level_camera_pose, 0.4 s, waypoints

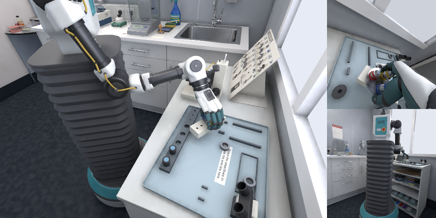R 174 483 496, 0 100 0, 54 0 -84, 67, tips 15 8 125, 22 92 125, 4 86 126, -12 83 122, -27 86 109. Base. Camera 1382, -2 65 76, 100 3 0
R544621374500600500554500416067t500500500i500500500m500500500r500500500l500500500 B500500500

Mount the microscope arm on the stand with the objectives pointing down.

R543620369499600500583500444052t502528497i499480499m501492499r500501500
